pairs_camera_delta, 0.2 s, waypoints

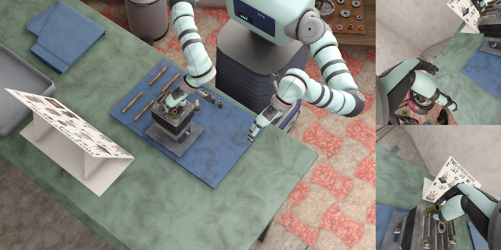R -42 -42 1709, 1 49 87, -93 33 -18, 7, tips 14 27 105, 13 54 105, 5 38 58. L 232 14 1626, 2 48 88, 75 -59 31, 81, tips 13 7 104, 17 -86 105, 3 -86 105. Base. Camera 1719, -2 -48 -87

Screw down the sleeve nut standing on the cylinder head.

R: position x=+0 y=+0 z=+0 grip=+2 thumb thumb_x=-7 thumb_y=+0 thumb_z=-1 index index_x=+6 index_y=+0 index_z=+0 middle middle_x=+0 middle_y=+0 middle_z=-1 | L: position x=+0 y=+0 z=+0 grip=-1 thumb thumb_x=+0 thumb_y=+0 thumb_z=+0 index index_x=+0 index_y=+0 index_z=+0 middle middle_x=+0 middle_y=+0 middle_z=+0 | base forward=+0 left=+0 turn_left=+0.0
